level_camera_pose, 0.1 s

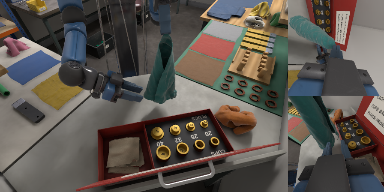R -27 420 358, 88 48 4, 5 0 -100, 32. L 58 220 428, 9 69 -71, 0 -72 -70, 0. Base. Camera 625, -1 77 64, 100 2 0
R493605339588548504505500400032 L514555357509569429500428430000 B500500500

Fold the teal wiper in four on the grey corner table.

R497607339588547508509500400032 L514555357509569429500428430001
